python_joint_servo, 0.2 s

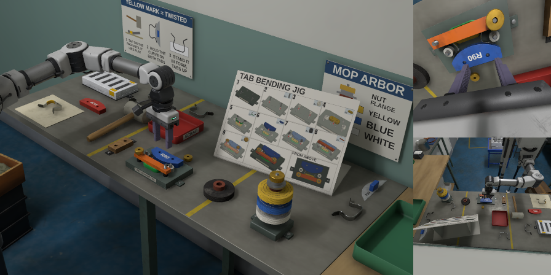R joints -4 97 87 92 83 93 98, 643 -369 889, -1 0 -100, 11 99 0, 51. Torso joints 567. Base. Camera -415 -1463 1816, 65 56 -52, 66 -75 2
arm.servo_j([-0.070, 1.686, 1.517, 1.607, 1.448, 1.618, 1.708])
arm.gripper.move(0.051)
torso.move(0.567)
base.move(0.000, 0.000, 0.000)

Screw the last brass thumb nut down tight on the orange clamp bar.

arm.servo_j([0.023, 1.676, 1.562, 1.406, 1.471, 1.590, 1.441])
